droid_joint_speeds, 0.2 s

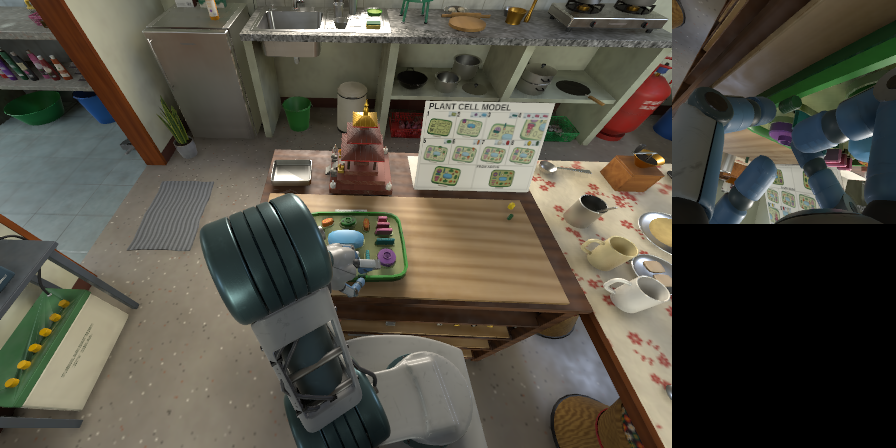R joints -100 72 21 136 41 21 15, 348 100 79, 24 -56 -79, 96 5 26, 25, tips 0 -22 158, 21 0 125, 0 22 158, -21 0 125. Torso joints 537. Base. Camera 14 163 741, 60 0 -80, 0 -100 0

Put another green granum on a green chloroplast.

[0.02, -0.03, 0.08, -0.03, 0.01, -0.02, 0.05, 0.84, 0.000, 0.000, 0.000, 0.000, 0.000, 0.000, 0.000, 0.000, 0.000, 0.000, 0.000, 0.000, 0.000, 0.000, 0.000, 0.00]
